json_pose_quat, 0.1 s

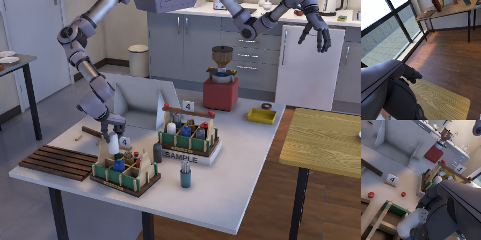R 225 -495 192, -4 1 -100, -16 99 1, 32, tips 15 22 124, 22 70 125, 5 69 125, -12 43 56, -28 40 51. L 573 328 477, -9 -16 -98, -98 16 7, 96, tips 15 12 123, 26 -105 124, 5 -106 125, -16 -106 122, -40 -102 103. Base. Camera 1451 -1248 966, -66 60 -44, 68 74 -1
{"right": {"position": [0.225, -0.495, 0.192], "rotation": [0.017, 0.083, -0.996, -0.004], "gripper": 0.032, "thumb": [0.015, 0.022, 0.124], "index": [0.022, 0.070, 0.125], "middle": [0.005, 0.069, 0.125], "ring": [-0.012, 0.043, 0.056], "little": [-0.028, 0.040, 0.051]}, "left": {"position": [0.573, 0.328, 0.477], "rotation": [0.086, 0.647, -0.757, 0.030], "gripper": 0.096, "thumb": [0.015, 0.012, 0.123], "index": [0.026, -0.105, 0.124], "middle": [0.005, -0.106, 0.125], "ring": [-0.016, -0.106, 0.122], "little": [-0.040, -0.102, 0.103]}, "base": [0.000, 0.000, 0.000]}

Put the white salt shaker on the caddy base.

{"right": {"position": [0.208, -0.519, 0.166], "rotation": [0.020, 0.090, -0.996, -0.006], "gripper": 0.017, "thumb": [0.016, 0.040, 0.121], "index": [0.022, 0.061, 0.123], "middle": [0.005, 0.061, 0.123], "ring": [-0.012, 0.042, 0.056], "little": [-0.027, 0.040, 0.051]}, "left": {"position": [0.573, 0.328, 0.478]}}
